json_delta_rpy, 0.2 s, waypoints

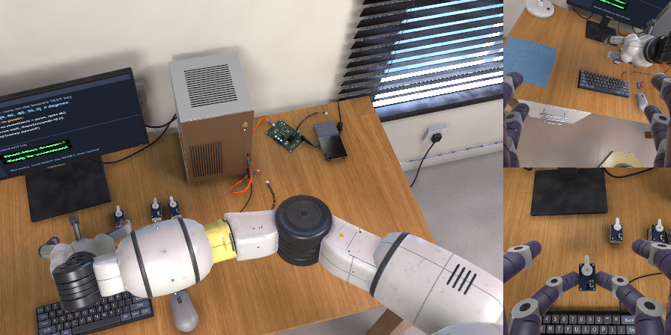R 921 86 118, 54 -27 -80, -45 -89 -1, 146, tips 29 -86 235, 29 85 235, -29 24 233, -29 -25 233. L 699 457 354, 60 -48 -65, -38 -88 29, 202, tips 29 117 235, 29 -117 235, -29 -117 234, -29 117 235. Camera 264 197 1451, 35 -37 -86, -69 -72 3

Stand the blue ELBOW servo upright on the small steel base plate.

{"right": {"position": {"x": -32.7, "y": -41.8, "z": 11.0}, "rotation": {"roll": -0.4, "pitch": 0.5, "yaw": -4.4}, "thumb": {"thumb_x": 0.0, "thumb_y": 0.2, "thumb_z": 0.0}, "index": {"index_x": 0.0, "index_y": 0.2, "index_z": -0.3}, "middle": {"middle_x": 0.0, "middle_y": -13.3, "middle_z": -4.8}, "ring": {"ring_x": 0.0, "ring_y": 13.4, "ring_z": -4.9}}, "left": {"position": {"x": 0.5, "y": -0.7, "z": -0.1}, "rotation": {"roll": 0.2, "pitch": 0.1, "yaw": 0.1}, "thumb": {"thumb_x": 0.0, "thumb_y": 0.1, "thumb_z": 0.0}, "index": {"index_x": 0.0, "index_y": -0.1, "index_z": 0.0}, "middle": {"middle_x": 0.0, "middle_y": -0.1, "middle_z": 0.0}, "ring": {"ring_x": 0.0, "ring_y": 0.1, "ring_z": 0.0}}}
